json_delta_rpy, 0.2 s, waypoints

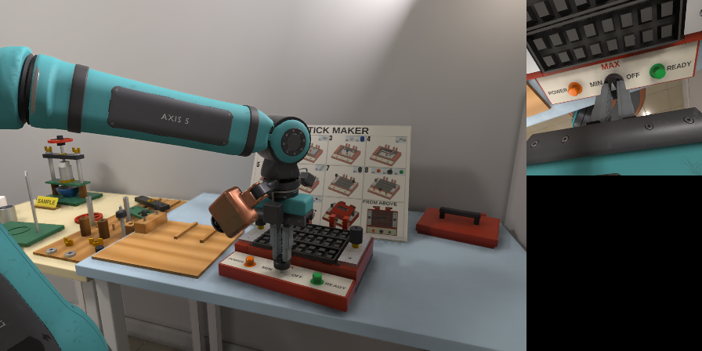R 235 -256 67, 0 0 -100, -35 -94 0, 10. Camera -349 -310 368, 96 14 -24, 14 -99 -2

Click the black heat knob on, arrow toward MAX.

{"arm": {"position": {"x": -0.7, "y": 0.4, "z": -5.8}, "grip": 0.00}}
